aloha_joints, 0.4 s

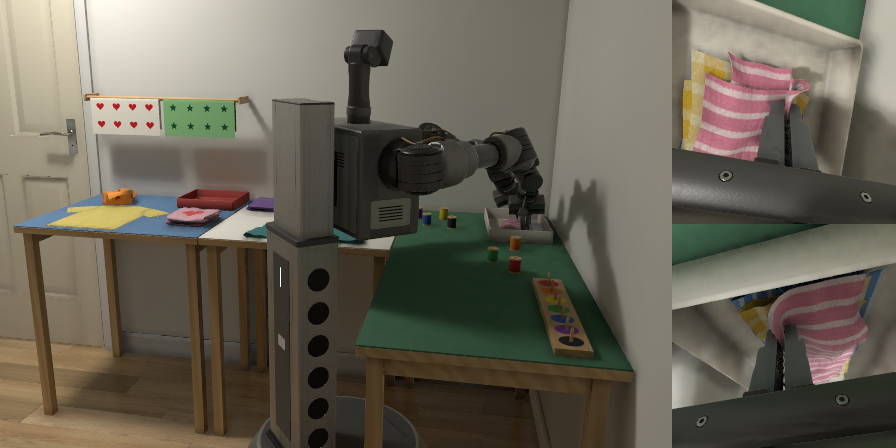R joints 95 -10 -121 43 -41 17 105, 731 56 803, 34 33 -88, -78 63 -7, 4. L joints 91 1 -128 28 -44 11 5, 837 197 802, 56 3 -83, 66 -62 42, 2. Torso joints 604. Base. Camera -781 -1461 1332, 45 86 -25, 89 -46 1
[1.591, 0.012, -2.228, 0.487, -0.761, 0.186, 0.090, 0.02, 1.653, -0.167, -2.120, 0.750, -0.719, 0.305, 1.830, 0.04, 0.604, 0.000, 0.000, 0.000]

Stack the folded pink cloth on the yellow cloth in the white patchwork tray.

[1.571, -0.009, -2.240, 0.443, -0.741, 0.189, 0.090, 0.00, 1.644, -0.167, -2.127, 0.730, -0.709, 0.307, 1.817, 0.06, 0.604, 0.000, 0.000, 0.000]
